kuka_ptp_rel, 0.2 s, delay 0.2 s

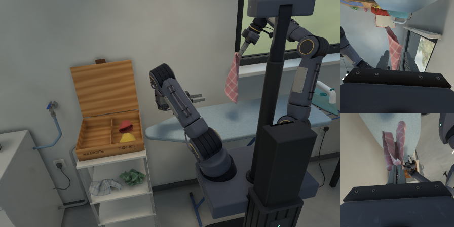R joints -21 17 -4 59 6 96 -59, 469 -124 1311, 12 45 -88, -97 26 0, 2. L joints 12 37 -5 101 68 84 -140, 470 94 1080, 3 -100 -4, 100 3 0, 40. Torso joints 540. Base. Camera -699 456 1745, 84 -13 -53, -19 -98 -7

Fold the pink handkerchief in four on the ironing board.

R: GRIP(0.0)
